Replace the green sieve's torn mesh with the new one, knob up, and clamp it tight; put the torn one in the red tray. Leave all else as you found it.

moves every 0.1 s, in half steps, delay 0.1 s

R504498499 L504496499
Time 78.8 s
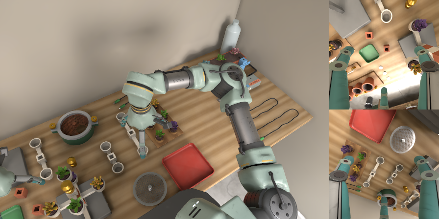C553 R486678356500600500415500447142t500418647i571541647m429541647e552632376 L392686304500600500584500554142t500582647i571459647m429459647e388647237

R504492499 L504492499
R504480499e498484500 L502478500e501482506
R502460500e498466500 L502460500e501464506
R502442500e498448498 L502442500e501448506
R502438498e498446498 L504438499e501446506
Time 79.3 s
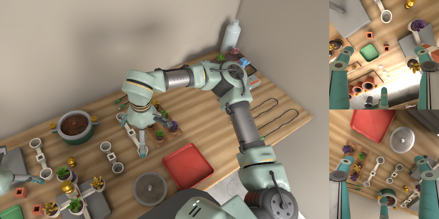C553 R486675356500600500415500447142t500418647i571541647m429541647e552630376 L392683304500600500584500554142t500582647i571459647m429459647e388644237

R504444497e498450498 L504444499e501450506
R504452499e498454500 L504450499e499454506
R504454499e498456502 L504454499e499454506
R504462499e498460502 L504460499e499458504
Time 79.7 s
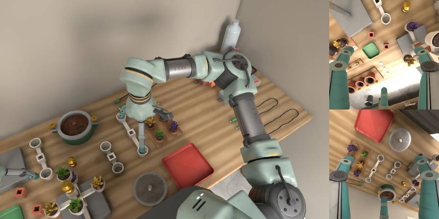C553 R486665356500600500415500447142t500418647i571541647m429541647e552620375 L392673304500600500584500554142t500582647i571459647m429459647e388635237

hold
R504492499
hold
L502496500
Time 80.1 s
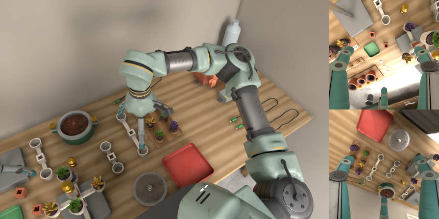C553 R486660356500600500415500447142t500418647i571541647m429541647e552615376 L392668304500600500584500554142t500582647i571459647m429459647e388629237

hold
hold
hold
Lt500505498i504498498m496498498
Lt500514492i512493493m488493493
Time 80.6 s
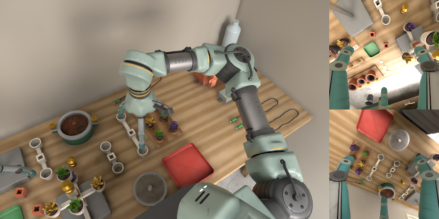C553 R486660356500600500415500447142t500418647i571541647m429541647e552615376 L392668304500600500584500554142t500582647i571459647m429459647e388629237

Lt500523485i520488486m480488486
Lt500522483i521488484m479488484
Lt500516487
Lt500507493
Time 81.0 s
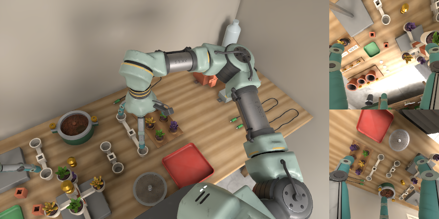C553 R486660356500600500415500447142t500418647i571541647m429541647e552615376 L392668304500600500584500554142t500603634i588449636m412449636e388629237

Lt500502498
hold
R502498502t500504500i497498500m503498500 L504494499t500495503i496502502m504502502
R504502509500504500500t500512500i490494500m510494500 L504484499t500487510i489506508m511506508
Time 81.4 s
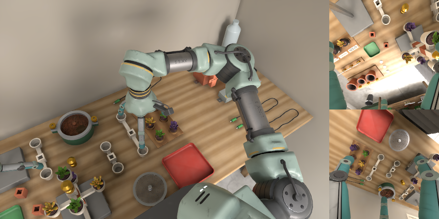C553 R486660356500600500415500447142t500418647i571541647m429541647e552615376 L392668304500600500584500554142t500609627i595445629m405445629e388629237

R505506522500510500500i490494500m510494500 L504468499t500488509
R504516540500520500500t500510500i491495500m509495500 L504450499500504502500t500488510i489506508m511506508
R504524558500526502500t500507499i491495499m509495499 L504440499500510502500t500489508i492505507m508505507
R504532577500534502500t500506500i491495500m509495500 L504454499500520500500t500497503i494504505m506504505
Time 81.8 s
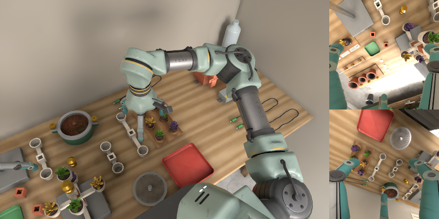C553 R486662360500600500412500453121t500431647i559534647m441534647e553616376 L392663304500600500585500553142t500595638i583452638m417452638e388627237

R506536589500540500500t500505500i491495500m509495500 L504474499500526500500t500495503i495503504m505503504
R505538593500542500500t500506500i490494500m510494500 L502492500500524500500t500492503i487507506m513507506
R504540595502542500500t500507500i490494500m510494500 L502496500500518500500t500498501i498501501m502501501
R504538595502542502500t500508500i490494500m510494500 L502498498500510500500t500495502i490506505m510506505
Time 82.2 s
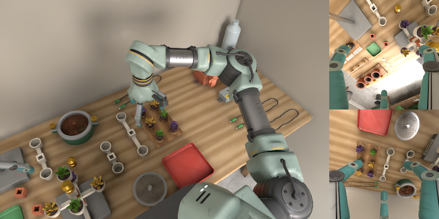C553 R487669376500600499403500475099t500439647i548528647m452528647e556621378 L392659304500600500591500540142t500587643i574457644m426457644e389622237

R506540595502542502500t500508500i490494500m510494500 Lt500503499i504498498m496498498
R505538593500542502500t500508500i490494500m510494500
R505540593500542500500t500508500i490494500m510494500 L504496499
R504536585500540500500t500508500i489494500m511494500
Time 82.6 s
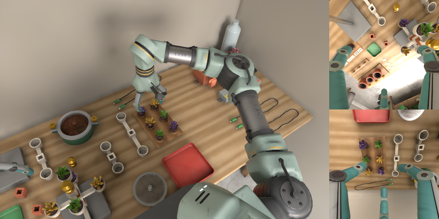C553 R487676392500600499400500500075t500448647i537521647m463521647e557626379 L392659304500600500593500538142t500589643i575457644m425457644e389622237

R504532577502536500500t500511500i489494500m511494500
R504522558502526502500t500512500i489494500m511494500
R504514540502518502500t500512500i495497500m505497500
R504506520t500512500i496497500m504497500
